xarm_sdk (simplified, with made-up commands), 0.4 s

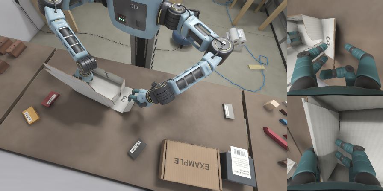R 481 -129 826, 1 -48 -88, -1 88 -48, 6, tips 19 -15 132, 19 8 130, -19 7 130, -19 -15 132. L 478 221 871, 0 -56 -83, -1 83 -56, 40, tips 19 30 131, 19 -26 131, -19 -28 131, -19 -21 84. Base. Camera 728 349 1489, -43 -15 -89, -43 90 6
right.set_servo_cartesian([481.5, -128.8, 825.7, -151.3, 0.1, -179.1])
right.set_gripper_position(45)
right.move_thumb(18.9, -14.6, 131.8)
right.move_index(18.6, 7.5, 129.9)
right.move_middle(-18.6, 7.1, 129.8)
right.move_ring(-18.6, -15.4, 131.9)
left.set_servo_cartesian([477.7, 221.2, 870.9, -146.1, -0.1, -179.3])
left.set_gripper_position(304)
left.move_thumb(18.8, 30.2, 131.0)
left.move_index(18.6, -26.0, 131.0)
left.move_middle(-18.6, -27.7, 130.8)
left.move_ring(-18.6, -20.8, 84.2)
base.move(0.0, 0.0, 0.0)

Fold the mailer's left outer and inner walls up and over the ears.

right.set_servo_cartesian([480.7, -129.0, 823.5, -149.9, 0.1, -179.0])
right.set_gripper_position(0)
right.move_thumb(18.9, -5.5, 128.6)
right.move_index(18.6, 3.3, 129.6)
right.move_middle(-18.6, 3.9, 129.6)
right.move_ring(-18.6, -2.5, 126.9)
left.set_servo_cartesian([477.9, 220.6, 870.3, -145.9, 0.0, -178.8])
left.set_gripper_position(266)
left.move_thumb(18.8, 21.8, 131.0)
left.move_index(18.6, -22.1, 131.5)
left.move_middle(-18.6, -27.6, 130.8)
left.move_ring(-18.6, -20.9, 83.9)
base.move(0.0, 0.1, 0.0)
